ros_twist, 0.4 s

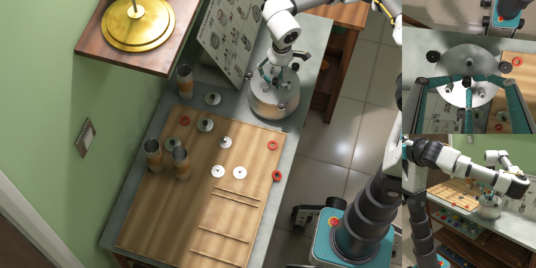R 423 -275 140, 3 -3 -100, 43 90 -1, 29, tips 0 -24 199, 15 8 199, -18 11 199. Base. Camera 292 788 1747, 17 -44 -88, -96 -29 -4

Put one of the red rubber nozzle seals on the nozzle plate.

twist: {linear: {x: 0.000, y: -0.001, z: 0.027}, angular: {x: 0.00, y: 0.00, z: 0.00}}
gripper: {position: 0.034}
thumb: {thumb_x: 0.000, thumb_y: 0.004, thumb_z: 0.000}
index: {index_x: 0.003, index_y: 0.003, index_z: 0.000}
middle: {middle_x: 0.000, middle_y: 0.000, middle_z: 0.000}
cmd_vel: {linear: {x: 0.000, y: 0.000}, angular: {z: 0.000}}
